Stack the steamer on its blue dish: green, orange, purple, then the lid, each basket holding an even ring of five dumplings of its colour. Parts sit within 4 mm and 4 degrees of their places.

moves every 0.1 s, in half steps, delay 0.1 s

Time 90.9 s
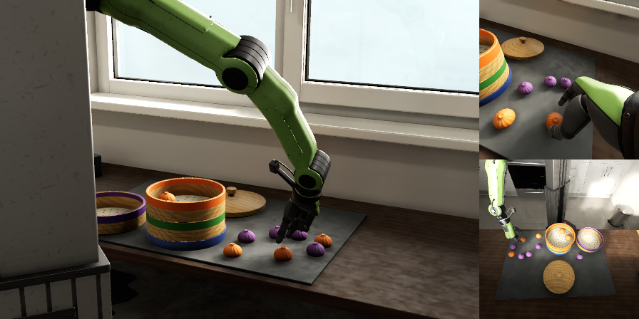C516 R527653613459591502541517589032t515515624i515579625m506543574r490540566e500549571

R497506496
R498502499502500501500
hold
hold
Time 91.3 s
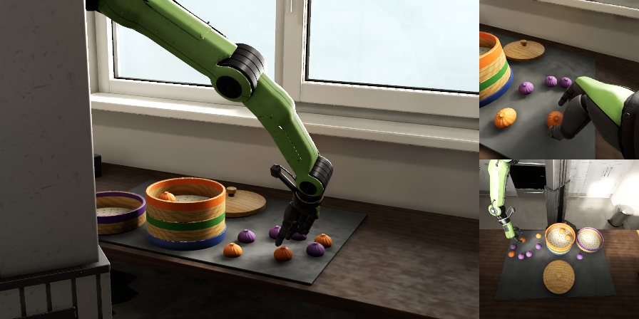C516 R527654612458591504541515590032t515515624i515579625m506543574r490540566e499551571

R500500500
R500502500
R500508500502502496500
R500516500503502495500
R499526497504504493500
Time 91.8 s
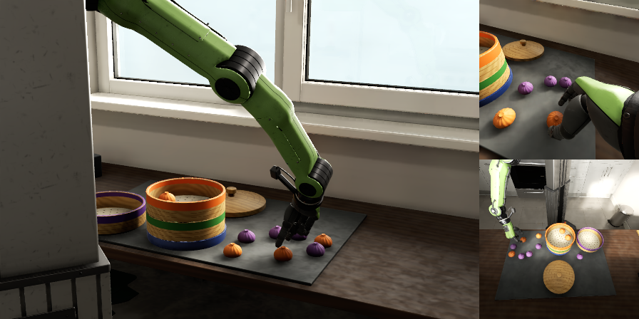C516 R527656613459591505542514590032t515515624i515579625m506543574r490540566e498553571

R499530497505506491500
R498526499504504493500
R497518501503502495500t500505500i500496500
R498512499502502496500t500511500i500488500
